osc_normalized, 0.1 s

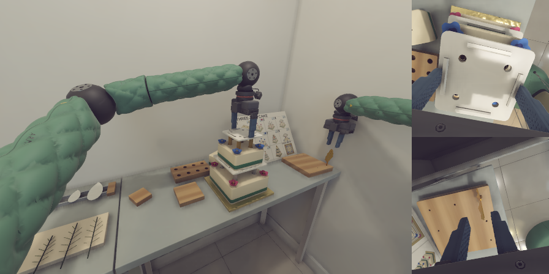R 933 -599 154, 0 0 -100, -91 -42 0, 30. L 753 -97 276, 0 0 -100, -88 -48 0, 103. Base. Head 4 20. Camera 157 3 467, 93 7 -35, 8 -100 0

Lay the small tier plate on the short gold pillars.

[0.000, 0.000, 0.000, 0.000, 0.000, 0.000, 0.45, 0.001, 0.004, 0.001, 0.000, 0.000, 0.000, -0.74, 0.000, 0.000, 0.000, 0.000, 0.000]
